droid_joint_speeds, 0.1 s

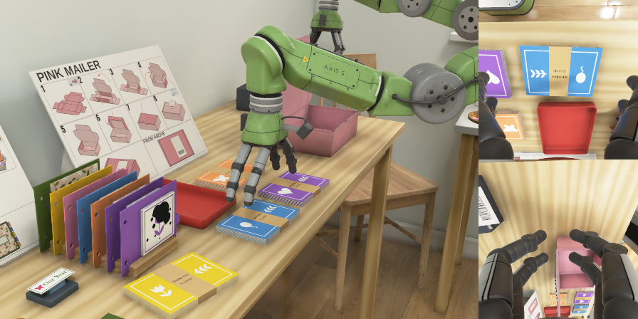R joints 21 30 60 15 134 140 -72, 597 -353 963, -2 16 -99, -100 0 3, 30, tips 19 -23 146, 18 23 147, -18 23 147, -18 -23 147. L joints 30 -14 66 57 55 -141 -67, 442 402 856, 0 0 -100, 4 100 0, 126, tips 18 93 134, 18 -93 135, -18 -93 135, -18 93 135. Torso joints 692. Base. Camera 25 1335 1278, 42 -84 -34, -89 -46 2

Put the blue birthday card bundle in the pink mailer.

[0.00, 0.00, 0.00, 0.00, 0.00, 0.00, 0.00, 0.76, 0.000, 0.000, 0.000, 0.000, 0.000, 0.000, 0.000, 0.000, 0.000, 0.000, 0.000, 0.000, 0.00, 0.07, -0.20, 0.03, -0.14, 0.20, -0.15, 0.00, 0.000, 0.000, 0.000, 0.000, 0.000, 0.000, 0.000, 0.000, 0.000, 0.000, 0.000, 0.000, 0.000, 0.000, 0.000, 0.00]
